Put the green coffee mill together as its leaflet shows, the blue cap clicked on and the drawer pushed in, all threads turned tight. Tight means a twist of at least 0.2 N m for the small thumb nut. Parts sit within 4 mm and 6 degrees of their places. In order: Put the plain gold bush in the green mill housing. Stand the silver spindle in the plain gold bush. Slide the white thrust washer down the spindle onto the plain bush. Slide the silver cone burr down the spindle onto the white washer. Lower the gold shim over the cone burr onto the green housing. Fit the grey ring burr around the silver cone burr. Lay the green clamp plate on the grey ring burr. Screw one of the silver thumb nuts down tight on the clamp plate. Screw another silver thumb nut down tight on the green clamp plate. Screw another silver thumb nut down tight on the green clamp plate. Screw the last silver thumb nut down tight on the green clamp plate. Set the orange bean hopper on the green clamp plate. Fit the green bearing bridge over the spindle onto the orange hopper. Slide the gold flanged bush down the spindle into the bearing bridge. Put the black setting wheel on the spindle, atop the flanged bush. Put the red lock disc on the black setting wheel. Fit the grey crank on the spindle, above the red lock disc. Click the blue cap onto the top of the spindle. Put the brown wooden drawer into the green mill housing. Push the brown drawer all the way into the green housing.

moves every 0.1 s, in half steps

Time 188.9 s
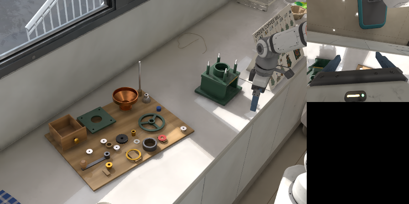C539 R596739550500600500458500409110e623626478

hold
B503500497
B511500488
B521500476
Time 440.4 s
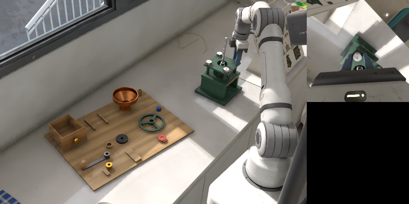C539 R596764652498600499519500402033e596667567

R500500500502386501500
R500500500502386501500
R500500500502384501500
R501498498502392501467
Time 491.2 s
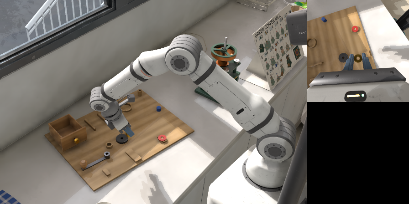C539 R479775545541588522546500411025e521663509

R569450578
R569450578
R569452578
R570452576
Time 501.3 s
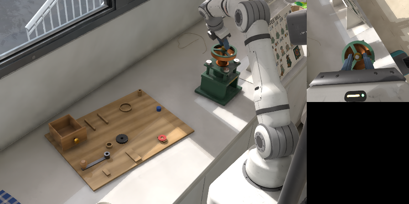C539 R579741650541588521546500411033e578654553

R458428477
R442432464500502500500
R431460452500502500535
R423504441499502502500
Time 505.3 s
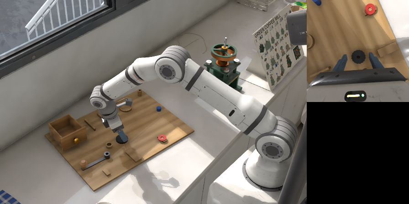C539 R469797562532594512534500406068e514682524

R500524500
R501528498
R501524498
R499514497
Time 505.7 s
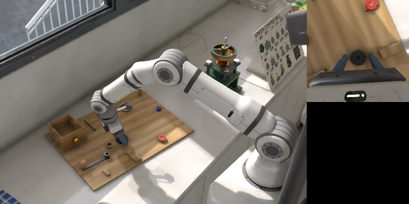C539 R469803562532594512534500406068e513686525

R498506499
R500504500
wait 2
R500500500500500500460
R500500500500500500460
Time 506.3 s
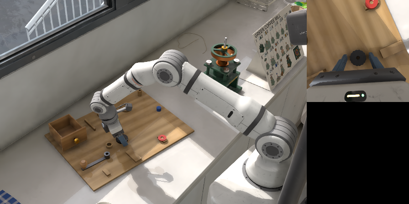C539 R468803562532594512534500406068e513686525

R500500500500500500460
R500500500500500500460
R500500500500500500460
R500500500500500500490
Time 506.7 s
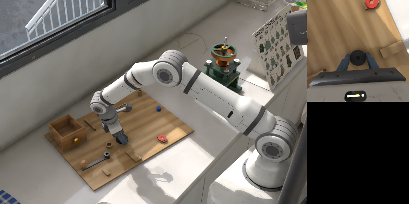C539 R468803562532594512534500406051e513687525

R500500500500500500490
R500500500500500500490
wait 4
R500488500
R502474501
R507448504
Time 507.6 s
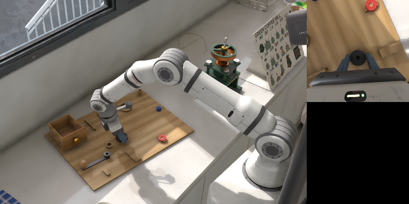C539 R469800562532594512534500406051e513685525

R518430514
R538426531
R556432548
R569436557
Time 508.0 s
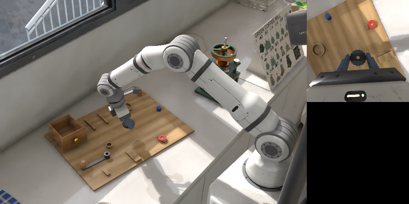C539 R477785570532594512534500406051e521673526

R572438561
R572442561
R572442561
R572442561
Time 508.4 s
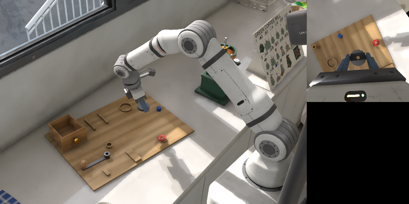C539 R492773583532594512534500406051e532663531

R572440561
R572442561
R572442561
R572442561
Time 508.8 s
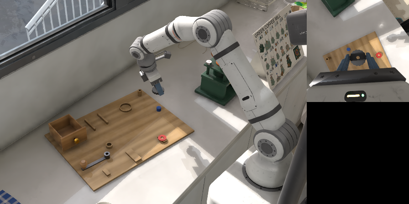C539 R507761596532594512534500406051e543655534

R572442561
R572442561
R572442561
R572440561
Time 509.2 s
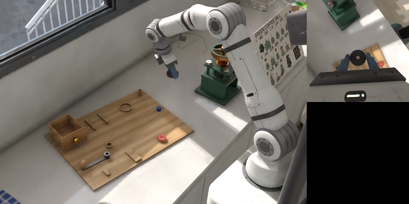C539 R522748608532594512534500406051e554650537

R572442561
R572442561
R572442561
R572442561
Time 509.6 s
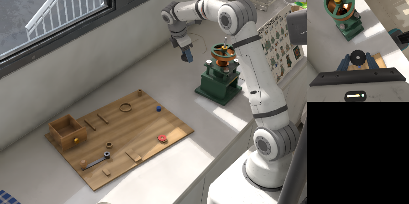C539 R538736621532594512534500406051e562647539

R572442561
R573446562
R575452563
R581468564
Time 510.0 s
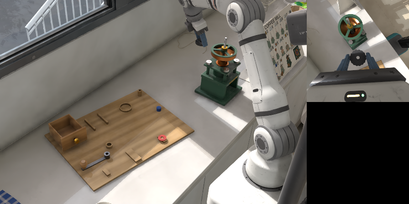C539 R553726634532594512534500406051e570648544

R584484563
R577498555
R564508546500500500500
R545510531
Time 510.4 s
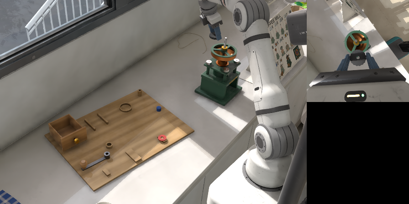C539 R568726645532594511534500406051e576651550

R529510518
R516504508
R507502504
R503502504
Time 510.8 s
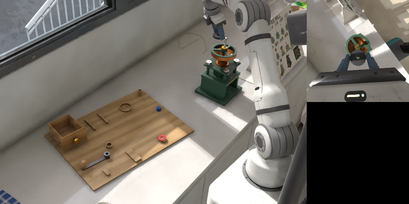C539 R571727647532594512534500406051e577653552

hold
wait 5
R503500499
R506500501
R511500501
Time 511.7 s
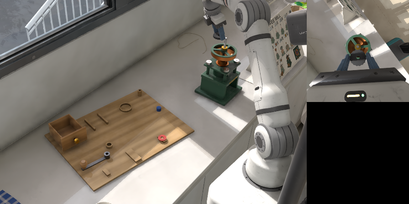C539 R572727647532594512534500406051e578653552

R512502502
R512502504
R512502504
R512500504
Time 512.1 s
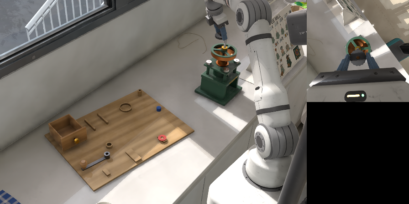C539 R574727648532594512534500406051e579653553

R512500502
R512502502
R512502504
R510502503
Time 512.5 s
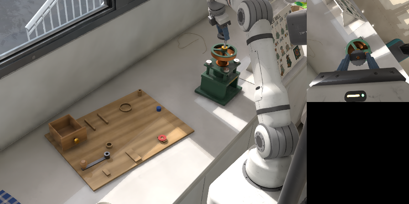C539 R577728649532594512534500406051e580653553

R510500503
R512500504
R512500504
R512502504
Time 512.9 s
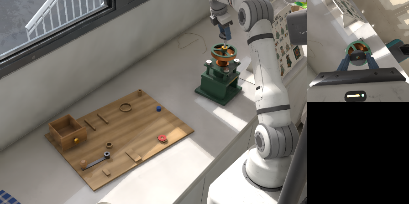C539 R579728650532594512534500406051e581653554

R511504501
R506506501
R502510501
R500512500
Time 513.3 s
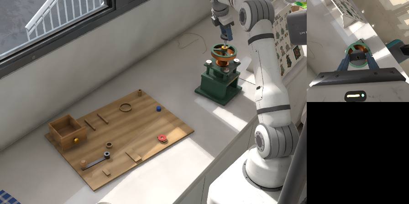C539 R581730650532594512534500406051e581654554

R500510500
R500506500
hold
R498502499
